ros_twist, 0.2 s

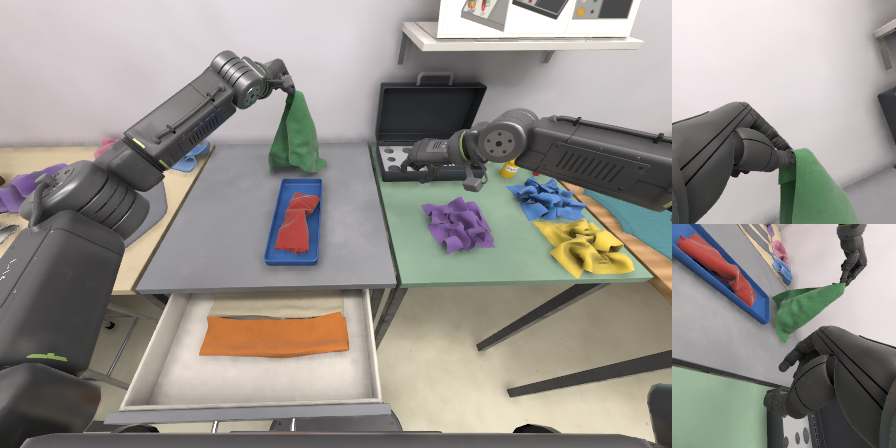R 582 -183 922, 34 0 -94, 46 87 17, 17, tips 13 18 104, 13 60 105, 5 36 62, -9 34 55, -18 33 50. L 771 109 1037, 53 -35 -77, -84 -6 -54, 0, tips 14 -36 105, 14 -46 106, 5 -38 52, -9 -36 47, -18 -35 43. Base. Head 0 49. Camera 132 0 1268, 66 0 -75, 0 -100 0

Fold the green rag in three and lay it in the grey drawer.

right_twist: {linear: {x: 0.000, y: 0.000, z: 0.000}, angular: {x: 0.00, y: 0.00, z: 0.00}}
right_gripper: {position: 0.018}
right_thumb: {thumb_x: 0.000, thumb_y: 0.000, thumb_z: 0.000}
right_index: {index_x: 0.000, index_y: 0.000, index_z: 0.000}
right_middle: {middle_x: 0.000, middle_y: 0.000, middle_z: 0.000}
right_ring: {ring_x: 0.000, ring_y: 0.000, ring_z: 0.000}
right_little: {little_x: 0.000, little_y: 0.000, little_z: 0.000}
left_twist: {linear: {x: -0.016, y: -0.158, z: 0.092}, angular: {x: 0.15, y: -0.18, z: -0.35}}
left_gripper: {position: 0.000}
left_thumb: {thumb_x: 0.000, thumb_y: 0.000, thumb_z: 0.000}
left_index: {index_x: 0.000, index_y: 0.000, index_z: 0.000}
left_middle: {middle_x: 0.000, middle_y: 0.000, middle_z: 0.000}
left_ring: {ring_x: 0.000, ring_y: 0.000, ring_z: 0.000}
left_little: {little_x: 0.000, little_y: 0.000, little_z: 0.000}
cmd_vel: {linear: {x: 0.000, y: 0.000}, angular: {z: 0.00}}
head: {pan: 0.00, tilt: 0.00}
